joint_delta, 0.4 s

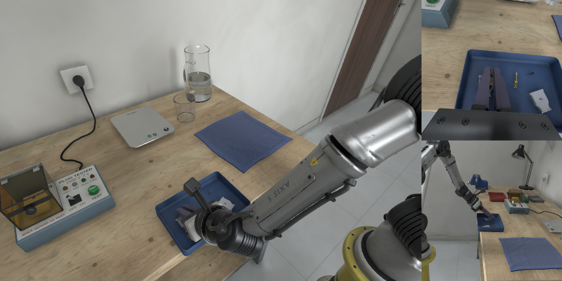R joints -59 3 47 96 -86 41 -48, 362 306 25, 76 0 -65, 0 -100 0, 6. Camera 67 448 516, 61 -47 -64, -61 -79 0

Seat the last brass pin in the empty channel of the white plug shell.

R515477469531550501456505
